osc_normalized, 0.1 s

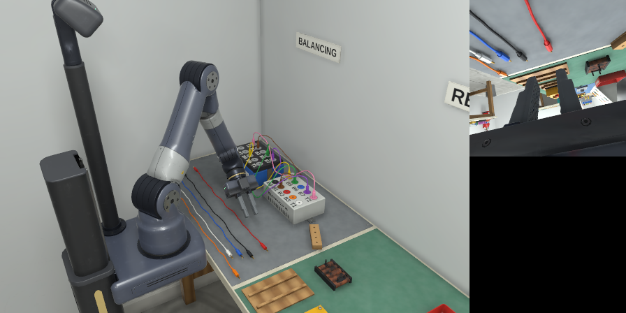R 370 -4 96, -5 -74 -67, 100 -7 0, 24. Base. Camera -210 -995 966, 41 77 -49, 87 -49 -4

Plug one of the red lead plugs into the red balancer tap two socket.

[0.000, -0.002, -0.061, -0.054, 0.001, 0.015, 0.57, 0.000, 0.000, 0.000]
